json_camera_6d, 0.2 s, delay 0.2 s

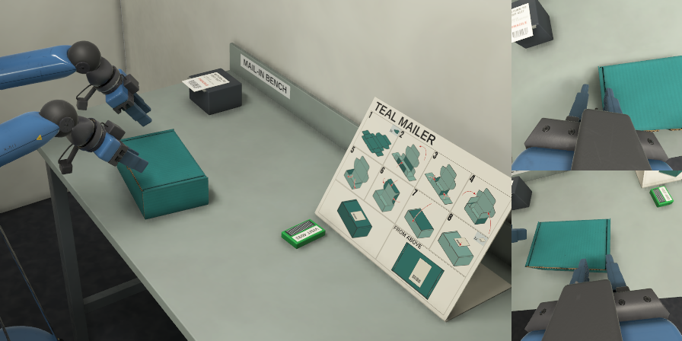R -264 -22 1703, 58 37 73, 57 46 -68, 34. L -276 -138 1917, 52 54 66, 15 71 -69, 31. Base. Camera 1055, 1 -84 -54
{"right": {"position": [-0.264, -0.022, 1.703], "rotation": [0.584, -0.810, -0.054, 0.572, 0.457, -0.681], "gripper": 0.034}, "left": {"position": [-0.276, -0.138, 1.917], "rotation": [0.842, -0.458, -0.285, 0.149, 0.705, -0.693], "gripper": 0.031}, "base": [0.000, 0.000, 0.000]}

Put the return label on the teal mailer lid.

{"right": {"position": [-0.220, -0.018, 1.706], "rotation": [0.605, -0.771, 0.197, 0.725, 0.432, -0.536], "gripper": 0.001}, "left": {"position": [-0.259, -0.174, 1.974], "rotation": [0.851, -0.227, -0.474, -0.081, 0.835, -0.544], "gripper": 0.030}, "base": [0.000, 0.000, 0.000]}
